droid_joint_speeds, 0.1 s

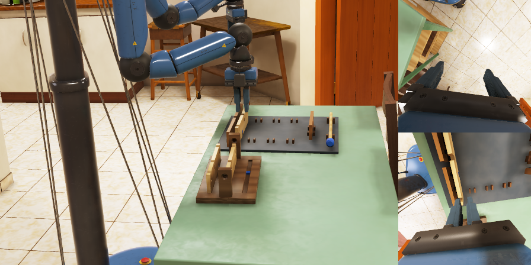R joints 3 -7 115 0 -107 112, 384 -234 119, 0 -1 -100, 90 -43 0, 15. L joints 17 26 88 0 -114 -17, 556 358 208, 0 0 -100, 0 100 0, 94. Torso joints 845. Base. Camera -169 -1976 705, 22 92 -34, 97 -25 -6

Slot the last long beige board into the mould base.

[-0.63, 0.17, -0.34, 0.00, 0.17, 0.63, 0.84, -0.01, 0.00, -0.01, 0.00, 0.00, 0.01, 0.00, 0.000, 0.000, 0.000, 0.00]
